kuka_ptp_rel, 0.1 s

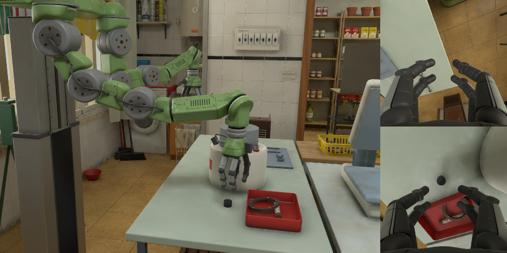R joints -9 32 29 37 41 -120 -19, 633 -104 92, -1 1 -100, 36 93 0, 56, tips 18 -36 146, 18 36 146, -18 36 146, -18 -36 146. L joints 57 1 84 29 117 151 40, 335 592 231, 0 0 -100, -94 34 0, 33, tips 18 24 147, 18 -25 147, -18 -24 147, -18 24 146. Torso joints 752. Base. Camera 728 -1175 503, -22 95 -21, 97 23 1

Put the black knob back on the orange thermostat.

R: PTP_REL {A1 0.12, A2 -0.03, A3 -0.54, A4 -0.02, A5 -0.49, A6 0.88, A7 -0.61}
R: GRIP(56.1)
L: GRIP(33.5)
